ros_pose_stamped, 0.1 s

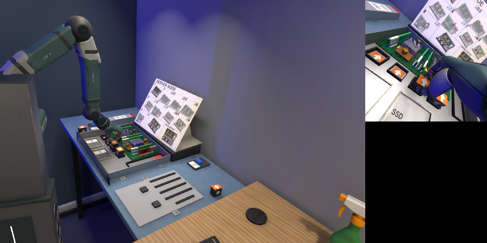R 237 -384 893, 6 1 -100, 30 -95 1, 12, tips 16 27 124, 16 64 125, 7 45 63. Base. Camera -938 -300 1548, 86 -33 -40, -32 -94 9
pose: {position: {x: 0.2371, y: -0.3838, z: 0.8929}, orientation: {x: 0.988, y: 0.154, z: 0.032, w: 0.002}}
gripper: {position: 0.0118}
thumb: {thumb_x: 0.0160, thumb_y: 0.0275, thumb_z: 0.1243}
index: {index_x: 0.0163, index_y: 0.0639, index_z: 0.1254}
middle: {middle_x: 0.0066, middle_y: 0.0446, middle_z: 0.0633}
base: {forward: 0.0000, left: 0.0000, turn_left: 0.000}

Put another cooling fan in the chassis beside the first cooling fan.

pose: {position: {x: 0.2364, y: -0.3824, z: 0.8779}, orientation: {x: 0.988, y: 0.153, z: 0.030, w: 0.001}}
gripper: {position: 0.0000}
thumb: {thumb_x: 0.0194, thumb_y: 0.0517, thumb_z: 0.1163}
index: {index_x: 0.0193, index_y: 0.0409, index_z: 0.1170}
middle: {middle_x: 0.0066, middle_y: 0.0449, middle_z: 0.0635}
